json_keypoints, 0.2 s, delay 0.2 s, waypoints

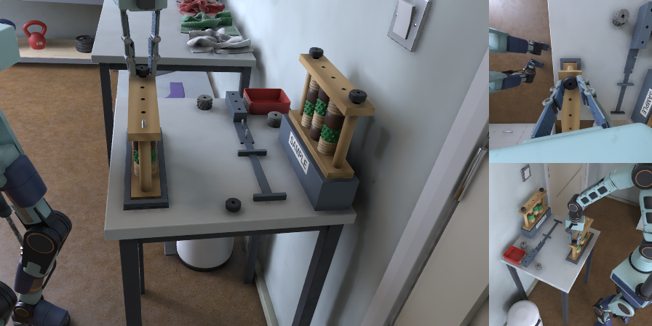R 388 164 192, 0 0 -100, 79 62 0, 31. Camera 726 -631 541, -9 82 -57, 98 19 11
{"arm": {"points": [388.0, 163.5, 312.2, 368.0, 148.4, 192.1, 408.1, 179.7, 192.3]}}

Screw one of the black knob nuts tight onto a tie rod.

{"arm": {"points": [387.8, 164.6, 311.3, 366.2, 171.7, 191.4, 408.9, 158.4, 191.2]}}
